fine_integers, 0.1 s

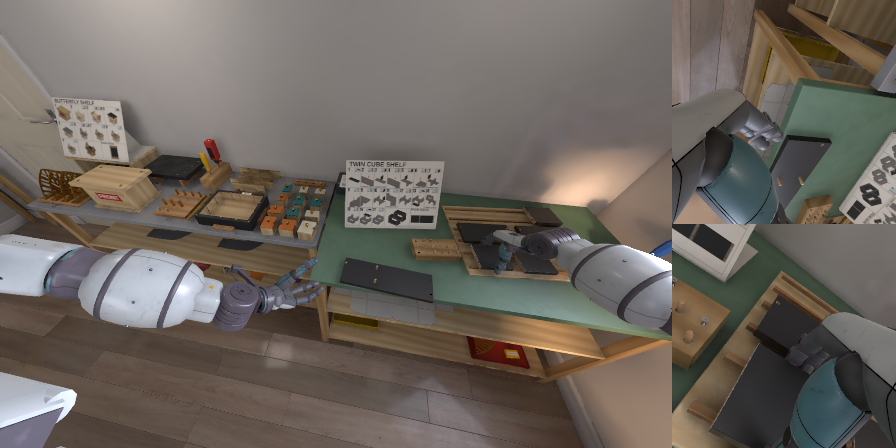R 760 -499 40, 1 -1 -100, 100 9 1, 104, tips 21 -3 154, 29 121 155, 6 121 154. L 498 145 144, 74 -67 0, 0 0 100, 119, tips 22 13 152, 30 -129 154, 5 -130 154. Base. Camera 132 13 753, 70 12 -71, 17 -99 0
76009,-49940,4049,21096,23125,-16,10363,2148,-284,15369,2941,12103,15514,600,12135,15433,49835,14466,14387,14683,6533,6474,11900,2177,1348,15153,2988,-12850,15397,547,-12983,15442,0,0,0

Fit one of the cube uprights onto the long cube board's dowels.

76006,-49933,6849,21070,23196,1,8872,2297,4198,15225,2951,9277,15766,619,10355,15425,49800,14497,14391,14680,6533,6476,11900,2179,1355,15150,2987,-12946,15390,554,-12967,15481,-2,3,2
